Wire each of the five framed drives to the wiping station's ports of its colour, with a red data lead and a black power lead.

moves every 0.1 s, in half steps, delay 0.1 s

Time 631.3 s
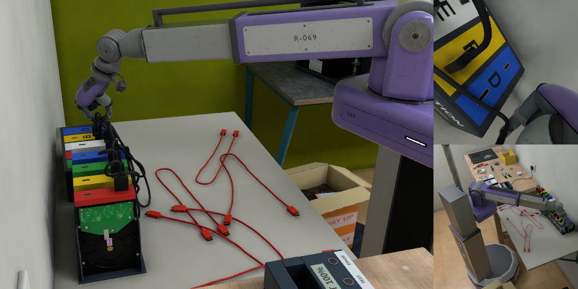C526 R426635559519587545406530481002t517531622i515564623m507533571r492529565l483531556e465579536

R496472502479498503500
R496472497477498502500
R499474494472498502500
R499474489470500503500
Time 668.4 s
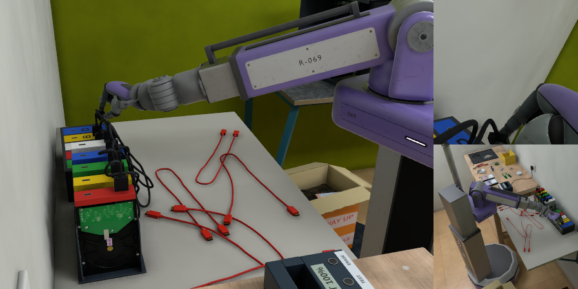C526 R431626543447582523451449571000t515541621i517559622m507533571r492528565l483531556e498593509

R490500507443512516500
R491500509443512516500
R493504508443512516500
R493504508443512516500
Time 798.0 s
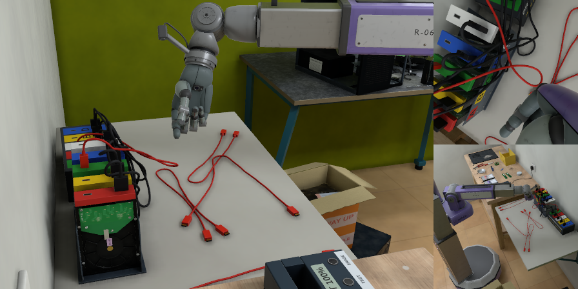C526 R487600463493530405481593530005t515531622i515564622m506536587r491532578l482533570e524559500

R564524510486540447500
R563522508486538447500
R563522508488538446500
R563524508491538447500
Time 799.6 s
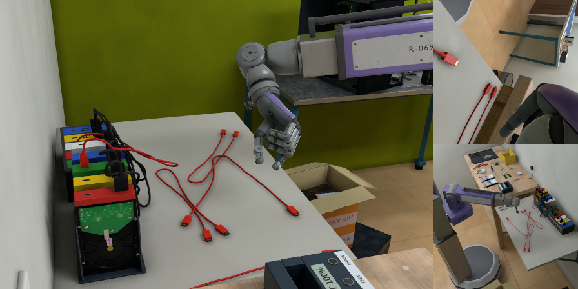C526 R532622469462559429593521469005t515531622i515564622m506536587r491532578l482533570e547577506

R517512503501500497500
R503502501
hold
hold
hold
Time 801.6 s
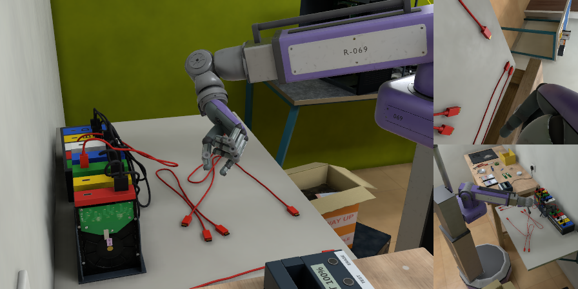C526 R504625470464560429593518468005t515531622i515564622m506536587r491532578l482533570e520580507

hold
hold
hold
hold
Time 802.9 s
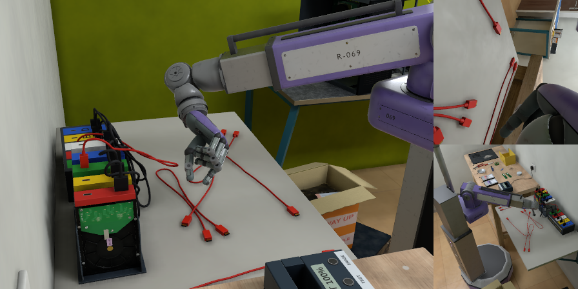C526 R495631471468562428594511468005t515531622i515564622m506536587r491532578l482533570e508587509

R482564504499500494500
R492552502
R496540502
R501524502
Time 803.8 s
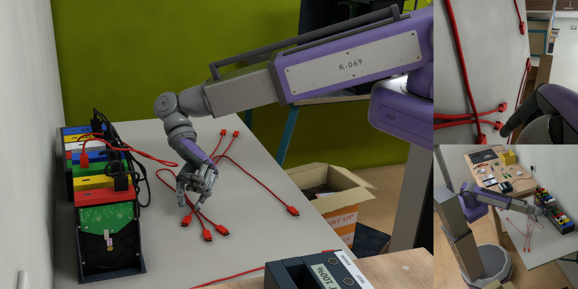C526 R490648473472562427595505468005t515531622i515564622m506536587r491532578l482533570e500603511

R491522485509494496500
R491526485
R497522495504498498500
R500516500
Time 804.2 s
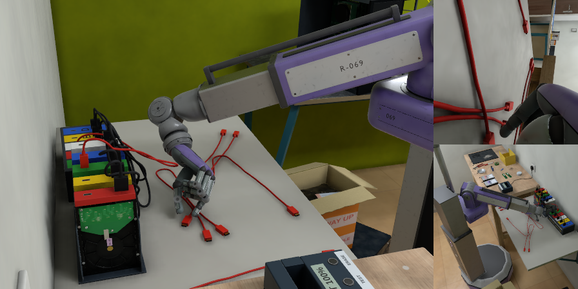C526 R489651471475566429596505471005t515531622i515564622m506536587r491532578l482533570e497605508

R500510500
R500508500
hold
R500502500
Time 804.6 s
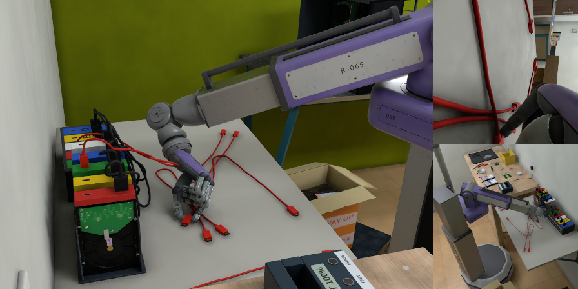C526 R489654470476566429596504471005t515531622i515564622m506536587r491532578l482533570e497607508

R500502500
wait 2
Rt500505500i499503501
Rt500506500i500502501
Ri500501500
Rt500505500i500498500
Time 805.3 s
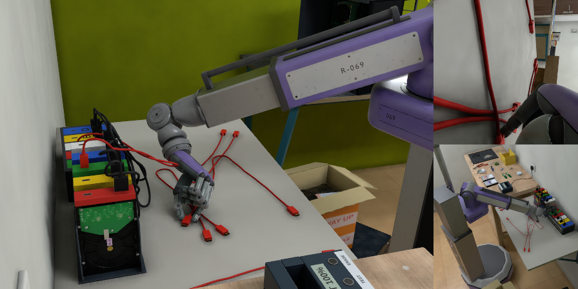C526 R489654471476566429596504471001t514535622i515564622m506536587r491532578l482533570e497607508

Rt500505500
Rt501501499i500503500
Rt502506497i501498500m500500498l501500499
Rt502512494i501492498m500498496r500499496l501499496
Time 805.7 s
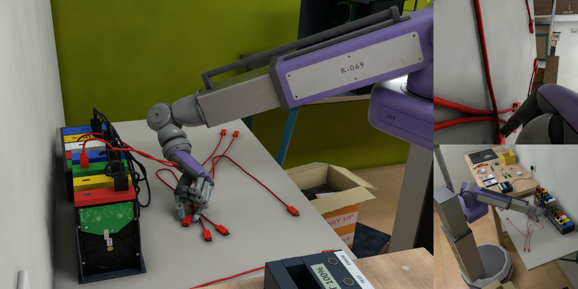C526 R489654471476566429596504471000t514536623i515564622m506536587r491532578l482533570e497607508

Rt502515494i502488497m500498496l502499496
Rt502513495m500498496r500499496l502499496
Rm500498496r500499496l502500496
Rm500498496r500499496l501499496
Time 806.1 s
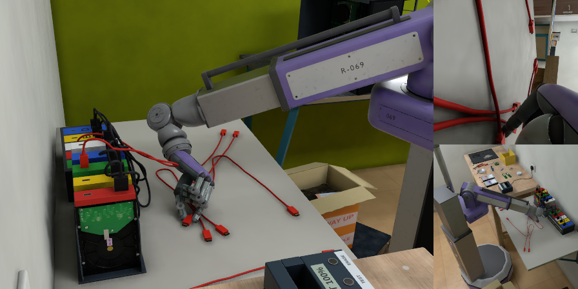C526 R489654471476566429596504471000t515539621i515564622m506535584r492531575l483531566e497607508

R500500500t501512495i502488497m500498496r500499496l501499496
R500494500m500499496r500499496l500499496
R500484500m500499496r500499496
R500474500t501510497i502489498m500499496r500499496l500500497
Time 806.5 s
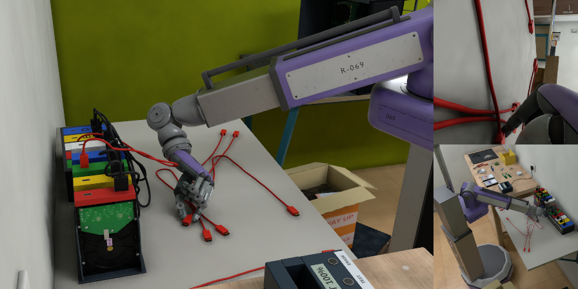C526 R489654471476566429596504471000t515539621i516564622m506533579r492529570l483530560e497607508

R502466499t500505499i500494499m500499496r500499496
R502458499t500503499i500495499m500499496r500500496
R502462499i500496499l501501501
R500476500t501505498m500500498
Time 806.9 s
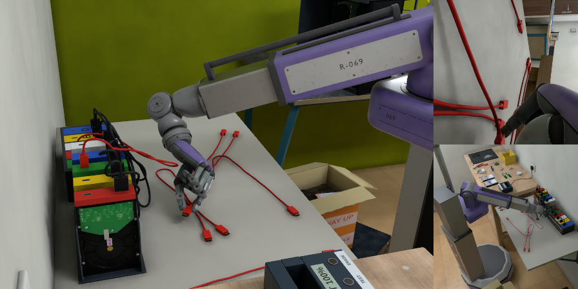C526 R489647470476566429596505471000t515538622i515564622m506532575r492529566l483530557e497602507

Rt501506498r500501499l500500502
hold
hold
R501470502i501494499
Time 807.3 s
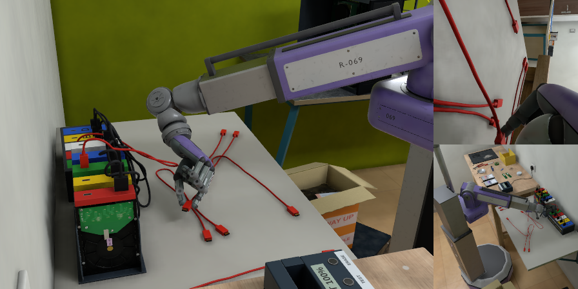C526 R489645470476566429596504471000t515538622i515564622m507532574r492529566l483531558e497599507

R503438505i501493499m500500499r499500498
R502408510499498507500
R500398513499496516500t501509497m500500498l501501500
R495400518495492536500t501512496i501490498r500500497
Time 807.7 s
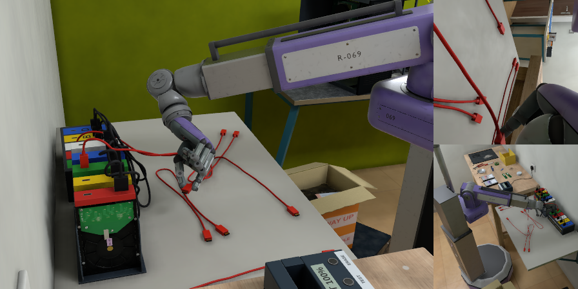C526 R489633472474565429596507472000t515538622i516564622m507532573r492529566l483530559e498591508

R490412520493488552500t502514495i502488497m500500498l501500499
R489434519491484562500t502516494i502486497
R490448516491480566500t502517493i502484496
R491464513491478566500t503518492i503482495
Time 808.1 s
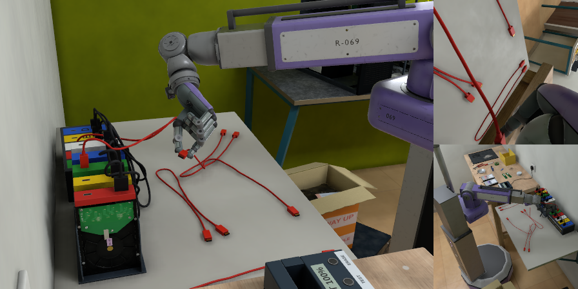C526 R487616475461551424590539479000t515540622i516564623m507533571r492529564l483531557e505574511

R489468514494478567500t502516494i502485497m500500499
R485466516498478565500t501510496i501491498
R480460518499476564500t501509497i500492498
R476456520501472564500i501492499m500500501
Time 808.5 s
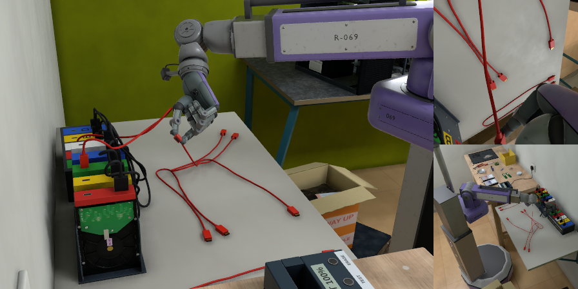C526 R484609478455529415567574490000t515539622i515564622m507533570r492529564l483531557e513569514

R473458522503470563500l501500501
R469462523505470562500
R468466522507470561500
R466468521510470559500
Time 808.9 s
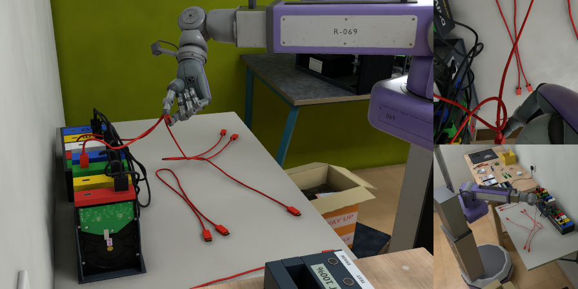C526 R478600482465514408531595503000t515539622i515564622m507533571r492529564l483531557e515564518

R466470521513470560500
R465474523513470560500
R462476522515468559500t501511496i501491498
R459478521516468559500t501510497i501492499
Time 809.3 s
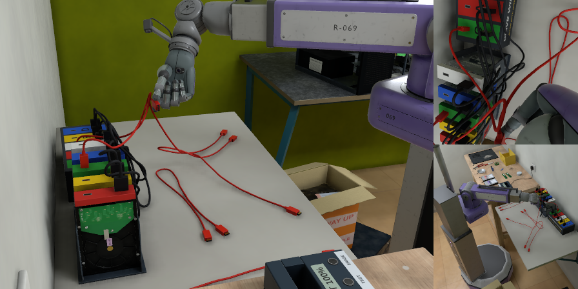C526 R473595486478511403494599513000t515539622i515564622m507533571r492529564l483531557e513561522

R459482521520468557500t501509497
R461486521522468556500t501509497i501490498
R459490521522468556500t502511496i502488498m500500499
R458492520524468555500t502513495i502486497
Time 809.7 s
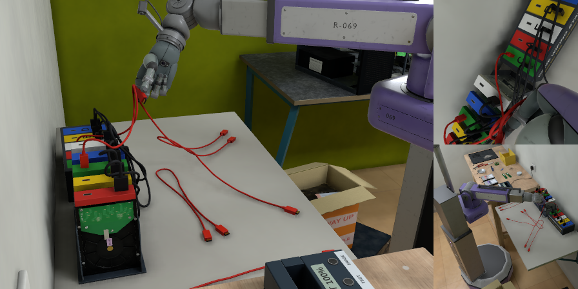C526 R464592491497521402449584519000t515540622i515565623m507533571r492529564l483531557e508559526

R457496520526466554500t502515494i502485497
R456498519527466553500t502517493i502483496
R454502519529466553500t502519491i503481495
R454506519529468553500t502520491l501500500
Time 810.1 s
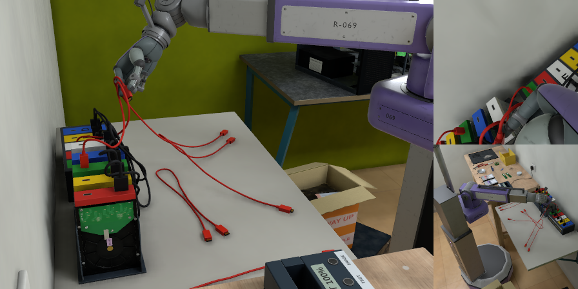C526 R457592494508536407422560517000t515539622i515564622m507533570r492529564l483531557e501559529

R454512519531468552500
R456518519533466551500
R455522517535466550500
R458524513536464547500
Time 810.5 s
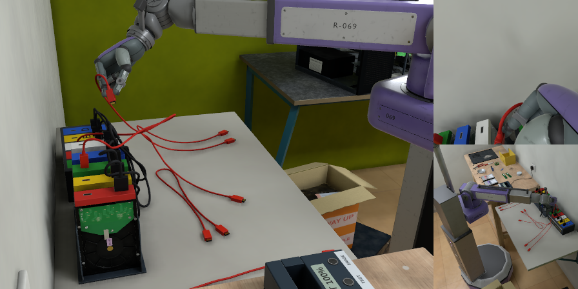C526 R447596500512561422403523503000t515540622i516564622m507533570r492529564l483530557e494560531

R461526512536464545500
R456538514537462542500
R450552515533464537500
R441572516525472526500
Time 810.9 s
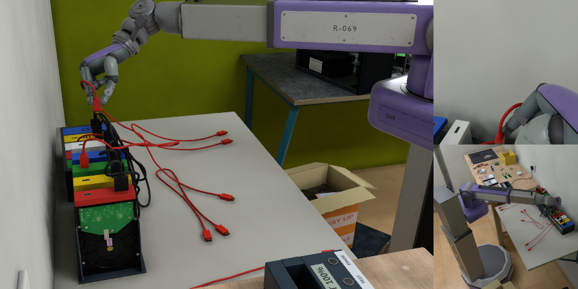C526 R438603503508581442402496481000t515540622i516564622m507533570r492529564l483530556e486563532

R441586516516484515500
R450584517507492506500
R464574513
R478560506
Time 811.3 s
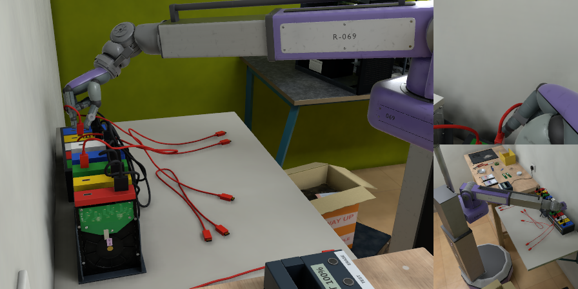C526 R427619507506587451406489469000t515540622i516564622m507533570r492529564l483530556e474575535

R487548501
R496528500t502514494i502487497
Rt501510497i501492499
hold
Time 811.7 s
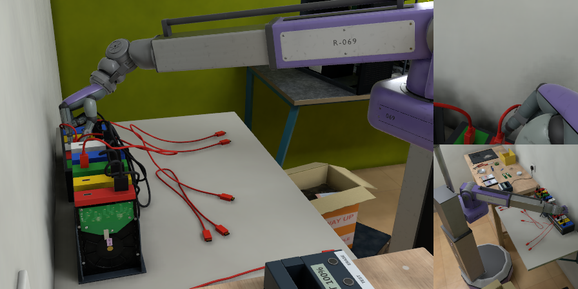C526 R424628507506587451406489469000t515540622i515564623m507533570r492529564l483530556e470584536

Rl501501501
Rm500500501
hold
R502498499501500502500
R502502499505498506500
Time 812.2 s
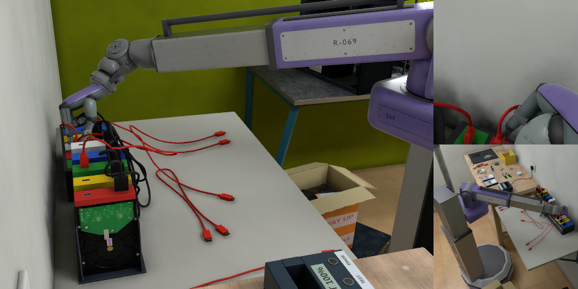C526 R425628507506587451406489469000t515539623i515564623m507533571r492529564l483531557e470584536

R502506499507496510500
R502508499506496508500
R502508499
R502506499
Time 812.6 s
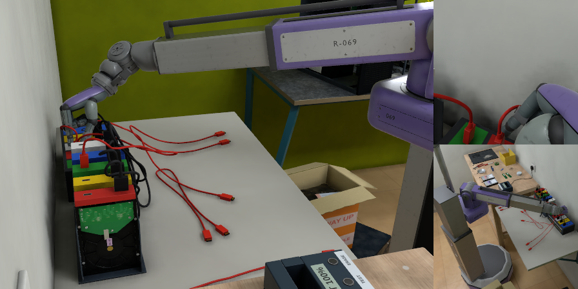C526 R425629508503589454407486467000t515539623i515564623m507533571r492529564l483531557e471585535

R501506502
R500506504508502503500
R498506505513502505500t501512495i501489498
R499504503513502505500t501514494i502487497m500500499
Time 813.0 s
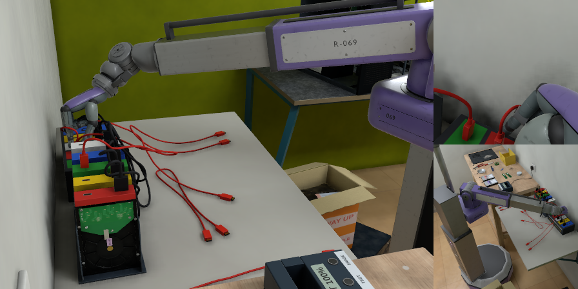C526 R424630508501590457407485467000t515539623i516564623m507533571r492529564l483531557e471586535

R500506500t501516493i502486496
Rt502518493i503484496
Rt502519492i503482495
Rt502519491i503481495
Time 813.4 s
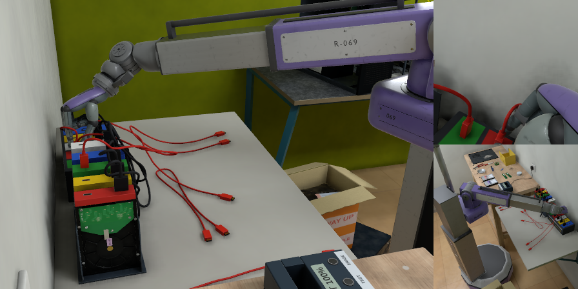C526 R424630509499592460407485467000t516540622i516564622m507533571r492529564l483531557e473585533

hold
hold
R502504499t501520491i502479494
R502504499501500497500
